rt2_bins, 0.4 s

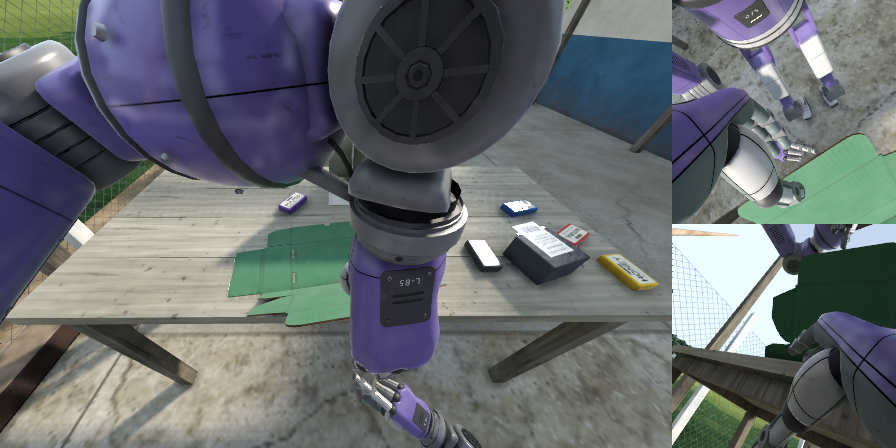R 291 -59 682, 49 82 -30, 15 26 95, 72, tips 15 -12 123, 15 106 123, 6 44 74, -10 40 66. L 295 -25 1051, 50 6 -87, 86 12 50, 39, tips 15 -19 125, 21 -74 126, 4 -74 126, -12 -75 122. Base. Head 0 43. Camera 178 0 1288, 73 0 -68, 0 -100 0

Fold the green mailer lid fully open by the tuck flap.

0 128 128 128 128 128 128 62 128 128 128 128 128 128 128 128 128 128 128 128 143 125 98 128 128 131 150 128 128 128 128 128 128 128 128 128 128 128 128 128 128 128 128 128
